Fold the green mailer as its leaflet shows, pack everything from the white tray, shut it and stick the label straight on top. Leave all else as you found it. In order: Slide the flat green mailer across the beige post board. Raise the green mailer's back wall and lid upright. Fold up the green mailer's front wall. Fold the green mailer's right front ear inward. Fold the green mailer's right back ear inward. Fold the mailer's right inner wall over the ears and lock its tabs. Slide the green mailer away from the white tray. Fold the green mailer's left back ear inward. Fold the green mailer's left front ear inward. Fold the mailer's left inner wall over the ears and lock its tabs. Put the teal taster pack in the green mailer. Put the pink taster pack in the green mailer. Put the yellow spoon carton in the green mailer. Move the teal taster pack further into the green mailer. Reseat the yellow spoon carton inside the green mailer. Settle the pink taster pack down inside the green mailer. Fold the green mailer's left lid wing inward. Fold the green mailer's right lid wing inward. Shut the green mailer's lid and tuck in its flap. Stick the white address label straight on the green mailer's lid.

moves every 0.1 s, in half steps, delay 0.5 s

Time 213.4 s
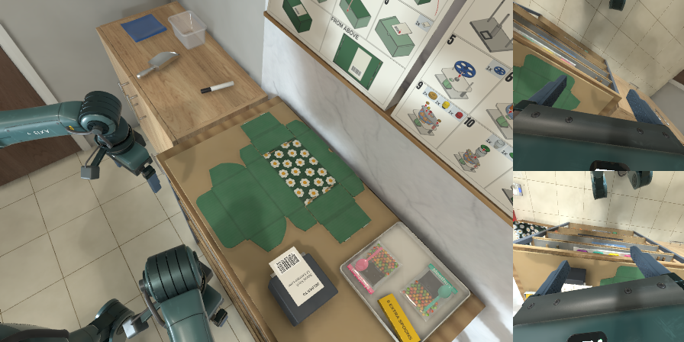C558 R475658273500600500418501557110e500617203 L434658341500600499418501557110e361616331

hold
R500496500 L500496500
R500484500e500484500 L500484500e500484500
R500468500e500466500 L500468500e500466500
R500456500e500456500 L500454500e500456500
R500448500e499454502 L500448500e501454498
R500448500e499454502 L500450500e501454498
R500452500e500456500 L501452498e501456498
R500460500e500458500 L500458500e500458500
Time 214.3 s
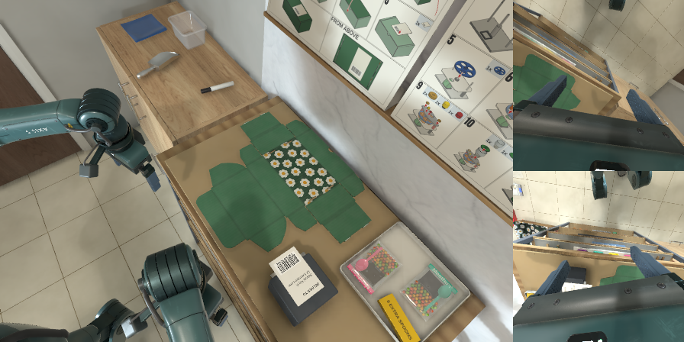C558 R475656273500600499418500557110e500616204 L434656341500600499418501557110e361615331

R500460500e500458500 L500460500e500458500
R500458500e500458500 L500460500e500458500
R500456500e500458500 L500458500e500458500
R500462500e500460500 L500462500e499460502
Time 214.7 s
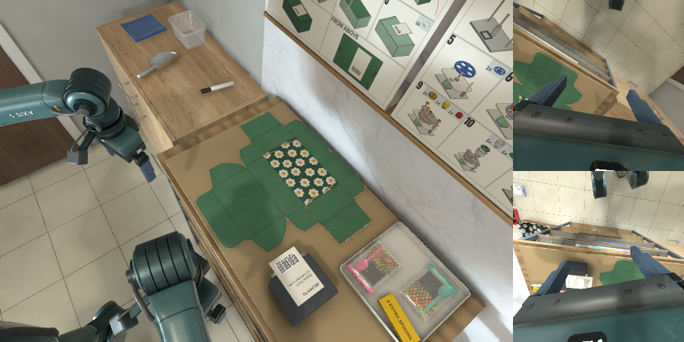C558 R475645273500600499418501557110e500606204 L434645341500600499418501557110e361605331

R500474500e503462499 L500472500e498464503
R500488500e503478499 Le498478503
L500498500
hold
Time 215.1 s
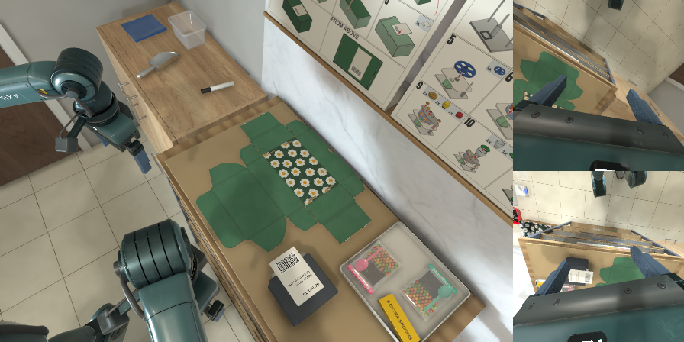C558 R475636273500600499418501557110e500597204 L434636341500600499418501557110e361595331

hold
L500498500
hold
B501502499
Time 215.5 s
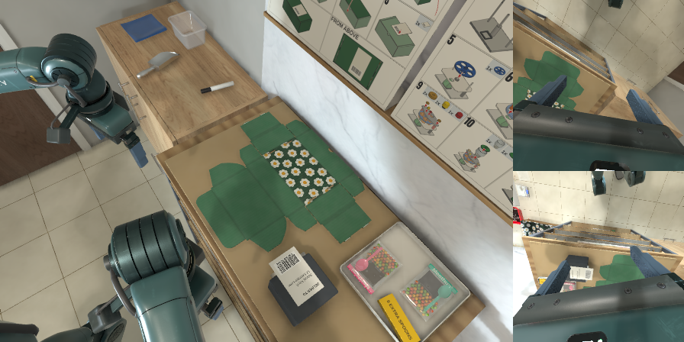C558 R475631273500600499418501557110e501589203 L434631341500600499418501557110e361588331

B503505496
B505509493
B507512490
B509516487
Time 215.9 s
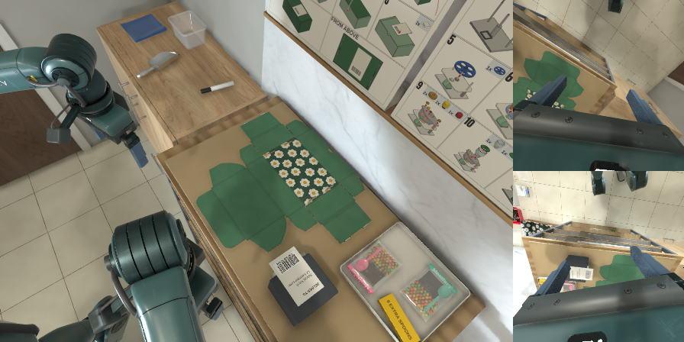C558 R475631273500600500418500557110e501590203 L434631341500600499418501557110e361588331

B511519485
B513523483
B515526480
B516529477
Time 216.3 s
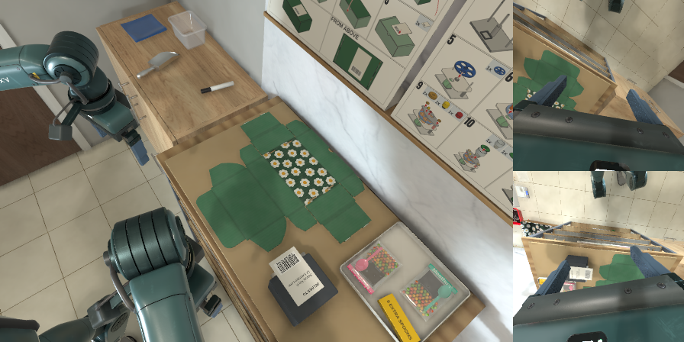C558 R475631274500600500419500558110e499590204 L435631343500600499419501558110e361588333

B518530476
B519532474
B520534473
B521537471
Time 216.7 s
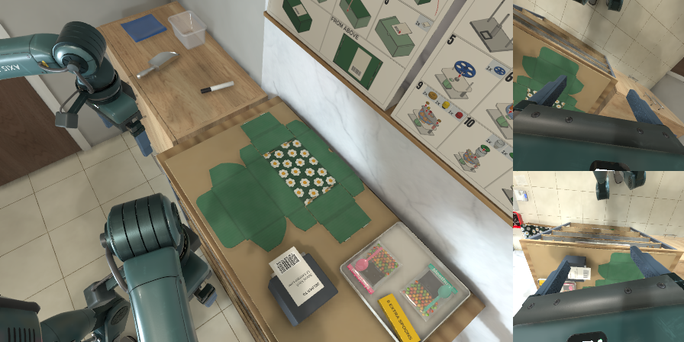C558 R473631279500600500422500562110e494590207 L436631350500600500422500562110e362588342

B522538470
B523538470
B523538470
B522538470
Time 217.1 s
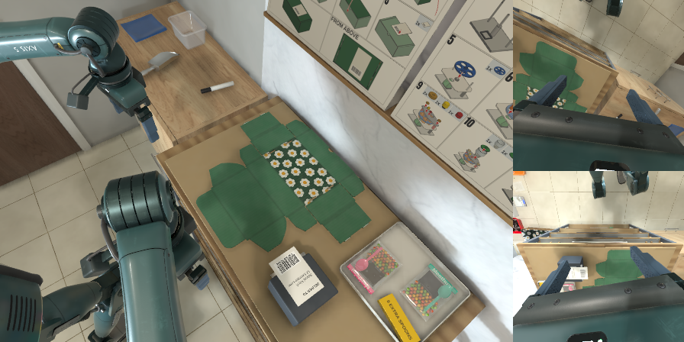C558 R470631286500600500426500568110e486590213 L439631359500600499427501568110e364588357

B522538470
B522537470
B522536471
B520534472
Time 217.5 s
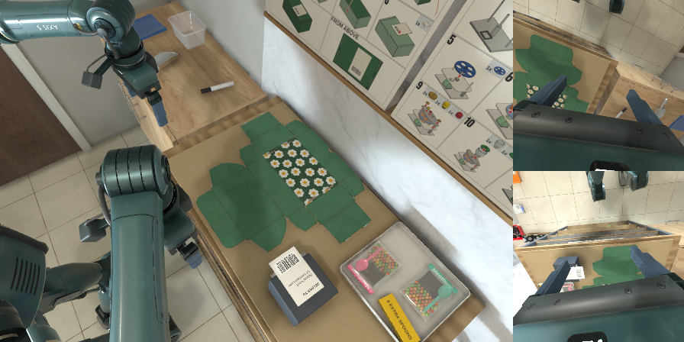C558 R467631296500600500433500574110e477590221 L443631371500600499433501574110e368588376

B519532474
B518531476
B517529477
B515526480
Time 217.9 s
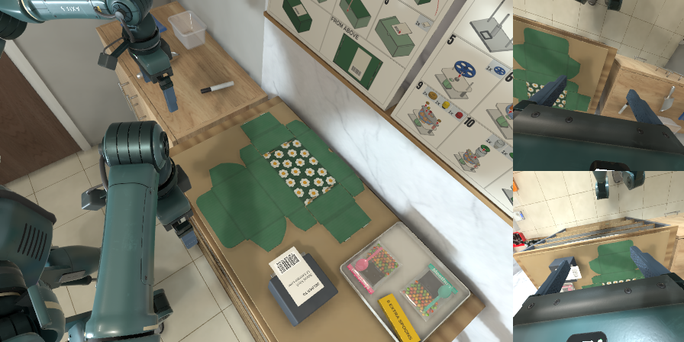C558 R466631305500600499440501580110e469590230 L448631383500600499440501580110e374588394

B513523482
B511520484
B509516487
B507512490
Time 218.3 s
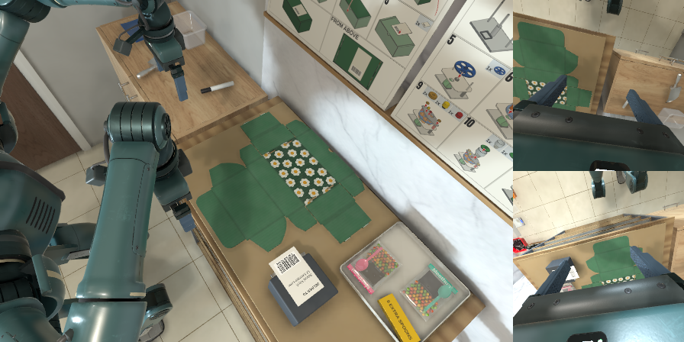C558 R465631313500600499446501584110e462590238 L453631392500600499446501584110e381588409

B505509493
B503506496
hold
hold
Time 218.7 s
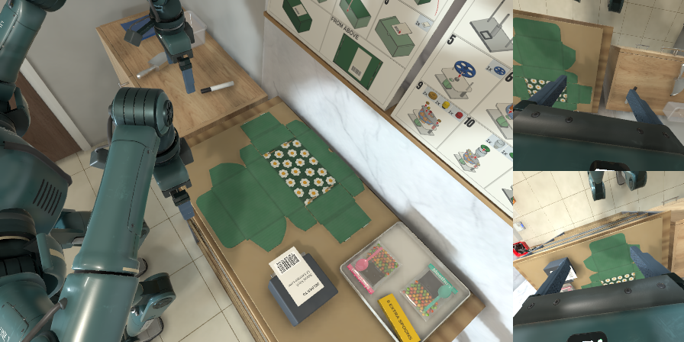C558 R465631319500600499451501587110e458590245 L457631398500600499451501587110e386588420

hold
hold
hold
R533526495494522497485 L507526493501474506485
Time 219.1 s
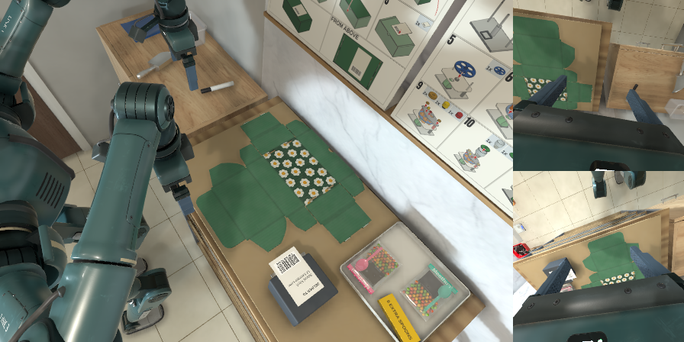C558 R465631321500600499452501588110e456590247 L459631400500600499453501588110e388588424

R563554490486546497469 L516554483503450512470
R577566489484554496500 L520568478503440514500
R575566491484554494460e517506530 L518564478503440514463
R573564491484554494460e517506534 L516562477505440513500
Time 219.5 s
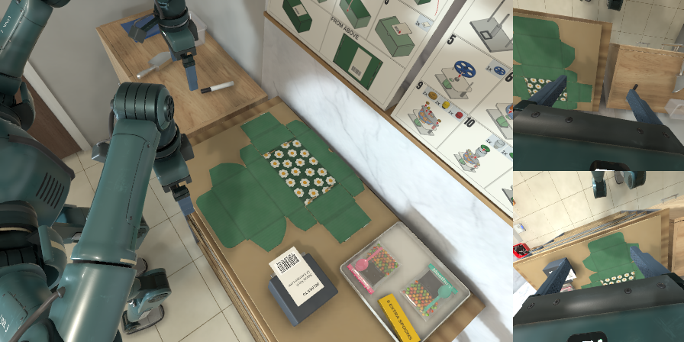C558 R465631321500600499452501588110e456590247 L459631400500600499452501588110e388588424

R573562489484556494460e520510538 L518564478505438513466
R575564489484556494500e524514542 L518564478503438514500
R573564489485554492460 L518562478503438514469
R573564489485554492460 L518564478503440514500
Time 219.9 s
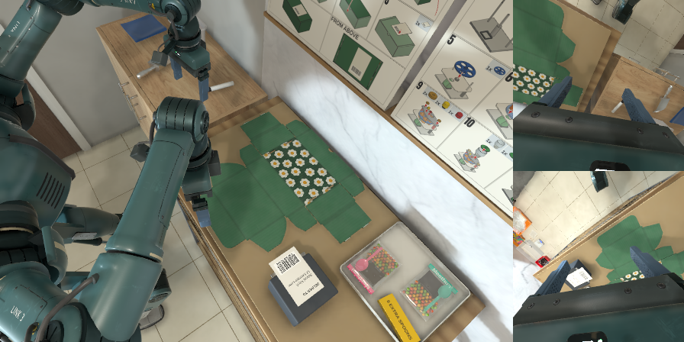C558 R478642319501599490482510598110e459592250 L462642397491600500425494566088e394591421

R571562491484554494460e531546549 L518564478503440512472e533536473
R571564491484554494460e531552553 L518562478505440513500
R571564491484554494460 L518562476505440515478
R569566491484552494460 L518568476503440514500
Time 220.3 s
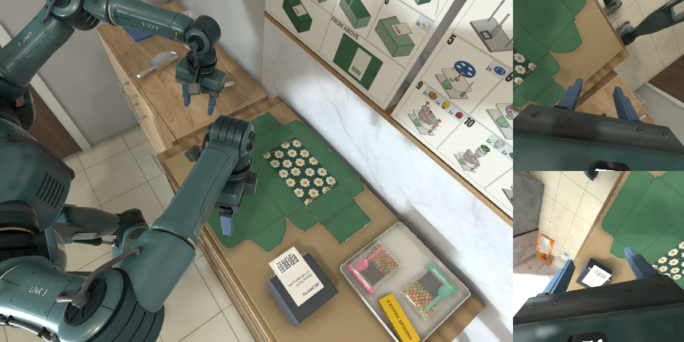C558 R491654317498598480519520596091e463594259 L465654392483598497406484531056e402596415

R563572492486548495460e523572558 L516576477503442512489
R541584488490534495463e519574534 L508590481503458508500
R519590486496520498500e513560513 L500592484502476504500e510554505
R505558490 L495558489e505538511
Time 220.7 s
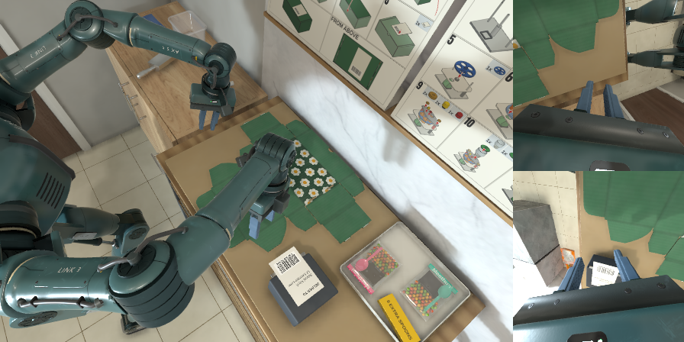C558 R509670314491594469560530574051e470602270 L469669387474596489406473481016e410605409

R500520498 L498518498500498500500
hold
L500500500
R502502500 L500504500
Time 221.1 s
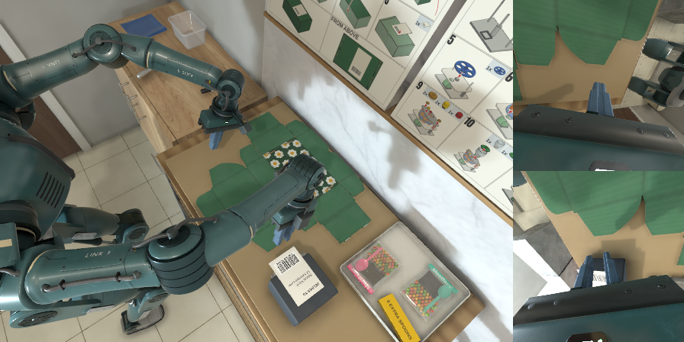C558 R520686312483592464580534549015e475617282 L472687382472594481421466449000e415616406

R502520500 L498520500
R500538500 L498538502500498500500
R500542500e504530500 L498542502
R500534500e504528500 L500534502
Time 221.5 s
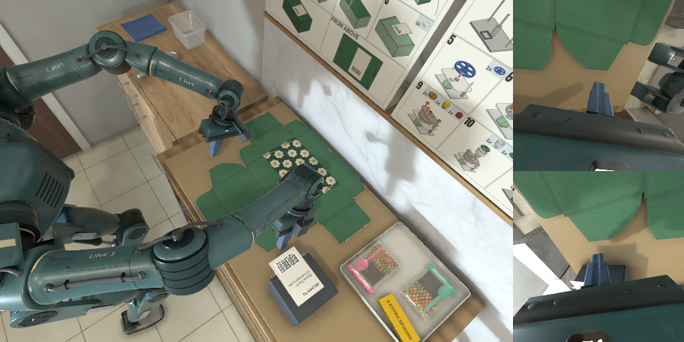C558 R520691311483592465581534548000e475621282 L471692381472594480423466447000e416621407

R500526500e502522500 L500526500
R500520500 L500520500
L498514498
hold
